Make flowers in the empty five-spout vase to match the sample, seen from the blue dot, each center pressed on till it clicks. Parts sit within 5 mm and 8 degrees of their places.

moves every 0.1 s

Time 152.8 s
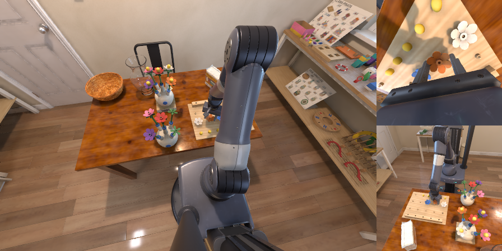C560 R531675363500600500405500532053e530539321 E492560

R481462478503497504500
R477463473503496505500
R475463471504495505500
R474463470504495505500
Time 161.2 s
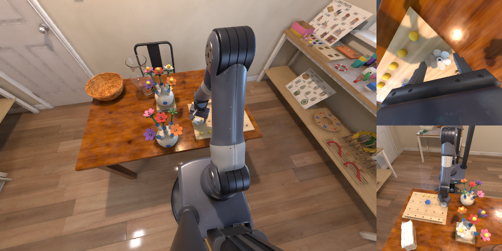C560 R512677359500600499405500532069e519542323 E492560

R500509500
R500504499
hold
hold
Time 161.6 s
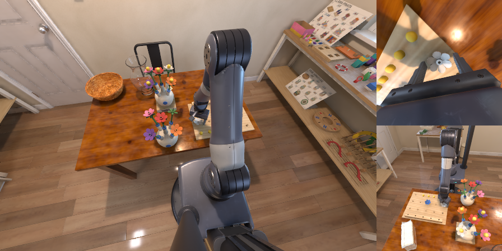C560 R512680359500600499405500532069e519544325 E492560

R501499500500500500476
hold
hold
R500500499
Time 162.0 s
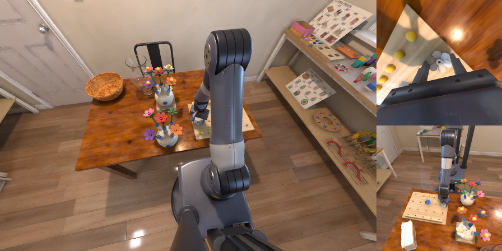C560 R512679359500600499405500532054e519544325 E492560

hold
hold
R500498499500500500492
R500491499
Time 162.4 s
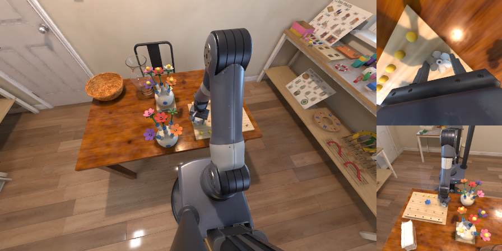C560 R512679359500600499405500532053e519543325 E492560

R500481499500499501500
R494468499499495502500
R487458498498491503500
R480453497496487505500
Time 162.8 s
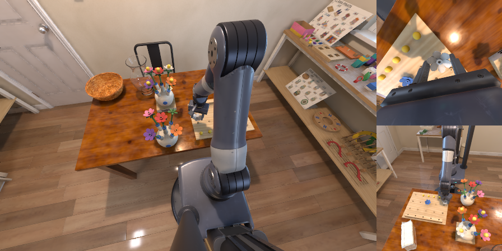C560 R509666359498600498403498525052e520536316 E492560

R476452496495484507500
R474452496495483507500
R474451496495482507500
R474451496495482507500
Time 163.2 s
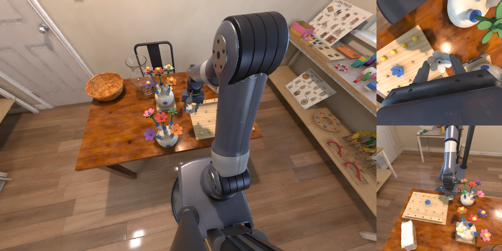C560 R497643357488599488401488497052e520530304 E492560

R474450496495482508500
R474451496495482508500
R475451496495482507500
R476453496495483506500
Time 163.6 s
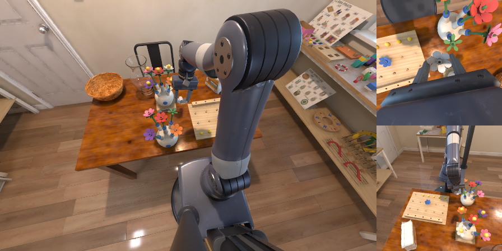C560 R485621356483596477407477473052e520527297 E492560

R479459497495486506500
R485470498496489505500
R491482499498493503500
R496492499
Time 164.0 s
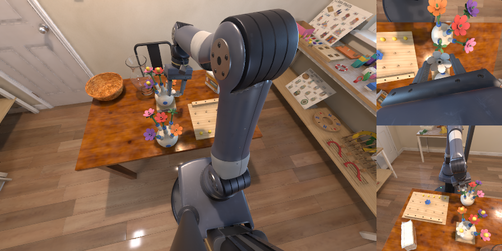C560 R480610355481594471413470461052e518527297 E492560

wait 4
R501500500
hold
R501500500
hold
hold
R501502497
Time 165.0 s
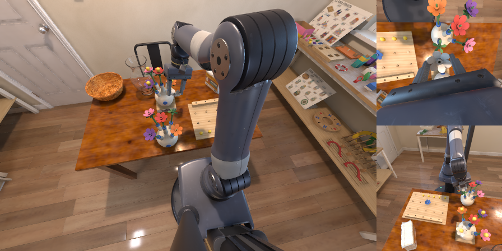C560 R479610355481594471413470461052e518527297 E492560

R500506495499500501500
R499512492
R498518490
R497522490
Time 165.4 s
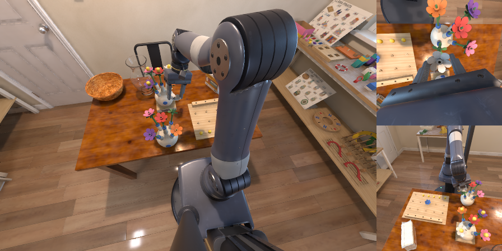C560 R479614353480593470413469461052e518527297 E492560

R496523492
R496520493
R497516494
R498511496
